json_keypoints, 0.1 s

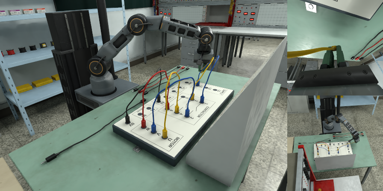R 520 350 85, -10 22 -97, -91 -42 0, 12. Base. Camera 906 -589 431, -59 66 -46, 76 64 -5
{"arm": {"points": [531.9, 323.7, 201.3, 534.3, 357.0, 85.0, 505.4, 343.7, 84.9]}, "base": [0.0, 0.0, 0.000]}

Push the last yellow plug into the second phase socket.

{"arm": {"points": [542.7, 318.8, 209.4, 547.3, 332.7, 89.8, 529.3, 324.0, 89.8]}}
